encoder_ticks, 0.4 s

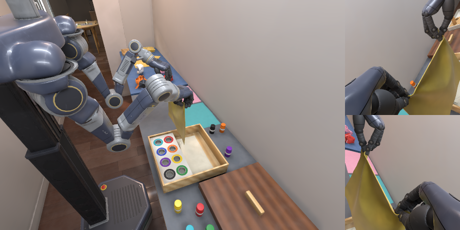R joints -30 26 38 121 20 -100 -35, 469 -112 336, 22 16 -96, 78 56 28, 0, tips 14 51 120, 22 54 126, 4 56 126, -12 49 122, -27 51 109. L joints -14 26 20 116 29 -99 -32, 479 106 338, 21 -19 -96, -73 62 -28, 0, tips 15 -47 123, 22 -55 127, 2 -47 125, -13 -47 121, -28 -48 109. Torso joints 722. Base. Camera 222 -646 750, 28 73 -63, 93 -37 -1
1708,2343,2476,3420,2277,905,1652,0,14,51,120,22,54,126,4,56,126,-12,49,122,-27,51,109,1891,2340,2276,3372,2374,919,1683,0,15,-47,123,22,-55,127,2,-47,125,-13,-47,121,-28,-48,109,722,0,0,2048

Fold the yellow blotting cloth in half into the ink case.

1707,2344,2474,3421,2272,905,1653,0,20,74,106,19,33,116,5,45,120,-12,50,122,-27,51,109,1896,2341,2279,3370,2376,914,1677,0,20,-79,104,18,-28,115,5,-38,119,-13,-47,121,-28,-49,109,722,0,-97,2048
